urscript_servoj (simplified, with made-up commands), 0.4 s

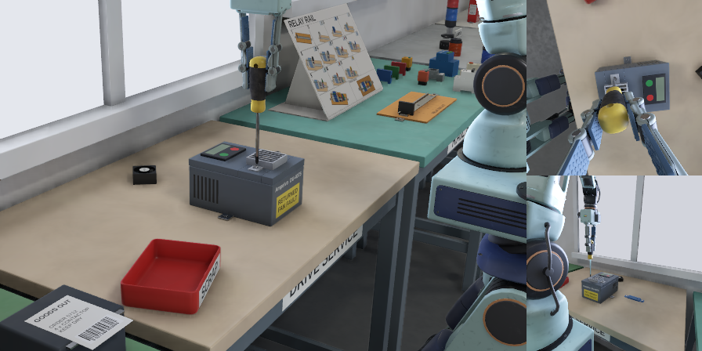R joints 0 13 31 98 -7 71 -67, 428 199 278, 0 -1 -100, 99 17 0, 30. Torso joints 380. Base. Camera -253 1296 593, 48 -80 -36, -85 -53 3
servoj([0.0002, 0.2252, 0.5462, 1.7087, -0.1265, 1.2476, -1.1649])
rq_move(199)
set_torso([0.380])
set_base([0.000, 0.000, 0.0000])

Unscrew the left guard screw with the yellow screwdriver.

servoj([-0.1043, 0.2120, 0.4205, 1.7117, -0.0869, 1.2419, -0.2339])
rq_move(214)
